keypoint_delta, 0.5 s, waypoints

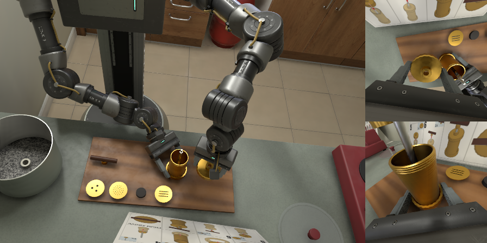R 99 954 443, 57 43 -70, -78 0 -63, 73. L 186 820 390, 0 100 0, -91 1 41, 73. Base. Camera 980, 11 82 56, 99 -13 0

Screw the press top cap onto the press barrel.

R500499501492501493506500505 L417460552500500457497501542 B500500500
